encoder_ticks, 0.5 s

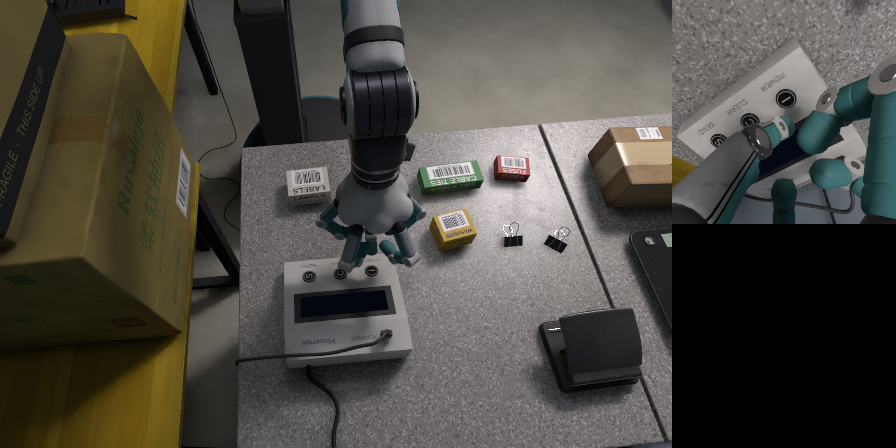R joints 89 59 61 0 47 1, 69 -753 92, 0 -23 -97, 0 -97 23, 20, tips 0 0 146, 26 -8 108, 16 22 108, -16 22 108, -25 -8 109. Torso joints 756. Camera 0 -1020 683, 3 47 -88, 100 -9 -1
3063,2716,2740,2044,2582,2060,20,0,0,146,26,-8,108,16,22,108,-16,22,108,-25,-8,109,756

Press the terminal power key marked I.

3062,2753,2730,2041,2537,2062,20,0,0,146,26,-8,108,16,22,108,-16,21,109,-26,-8,109,756
